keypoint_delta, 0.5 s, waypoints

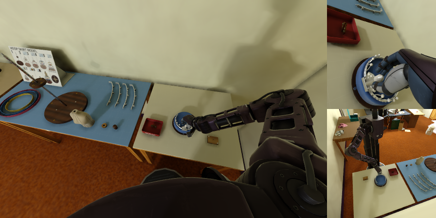R 138 641 307, 1 100 0, -45 0 89, 19, tips 12 24 104, 21 55 106, 6 56 106, -8 35 51, -19 34 46. Base. Head -10 56. Camera 754, 0 83 56, 100 0 0

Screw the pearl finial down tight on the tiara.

R501499500514501537480500467t500500500i499500499m500499499r500499504l501500503 B500500500 E500499
